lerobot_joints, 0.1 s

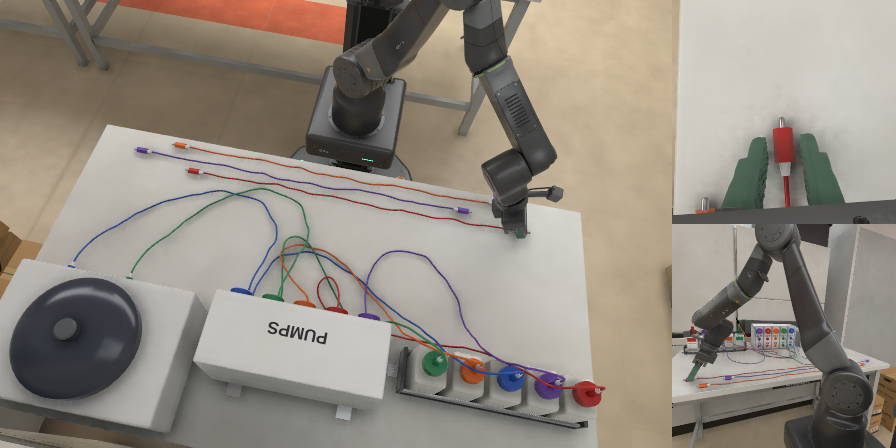R joints -53 35 89 32 36 -62, 382 444 23, -1 50 -87, 100 2 0, 24. Torso joints 347. Base. Camera 967 61 972, -46 -4 -89, -20 98 6
{"j1.pos": -52.5, "j2.pos": 35.3, "j3.pos": 88.6, "j4.pos": 32.0, "j5.pos": 36.1, "j6.pos": -61.7, "grip.pos": 22, "t1.pos": 347.2, "forward.pos": 0.0, "left.pos": 0.0, "turn_left.pos": 0.0}

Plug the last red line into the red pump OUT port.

{"j1.pos": -52.6, "j2.pos": 35.9, "j3.pos": 88.4, "j4.pos": 32.3, "j5.pos": 35.6, "j6.pos": -61.9, "grip.pos": 22, "t1.pos": 347.2, "forward.pos": 0.1, "left.pos": 0.0, "turn_left.pos": 0.0}
